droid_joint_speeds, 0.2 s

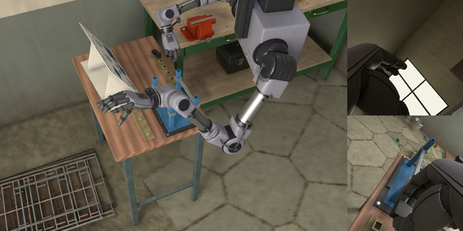R joints -18 61 113 94 -82 -88, 288 -395 170, 0 -1 -100, -23 97 -1, 21, tips 15 29 124, 22 65 126, 5 65 125, -12 42 56, -28 40 50. L joints 20 9 124 158 47 -167, 627 257 530, 83 35 -43, -44 -4 -90, 96, tips 15 12 123, 26 -105 124, 5 -106 125, -16 -106 122, -40 -102 103. Torso joints 597. Base. Camera 584 1163 1569, -12 -63 -76, -98 18 1

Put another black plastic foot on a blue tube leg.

[0.07, -0.20, 0.71, -0.24, -0.14, 0.72, 0.94, 0.000, 0.000, 0.000, 0.000, 0.000, 0.000, 0.000, 0.000, 0.000, 0.000, 0.000, 0.000, 0.000, 0.000, 0.000, 0.00, 0.00, 0.00, 0.00, 0.00, 0.00, 0.00, 0.000, 0.000, 0.000, 0.000, 0.000, 0.000, 0.000, 0.000, 0.000, 0.000, 0.000, 0.000, 0.000, 0.000, 0.000, 0.000, 0.000, 0.000, 0.00]
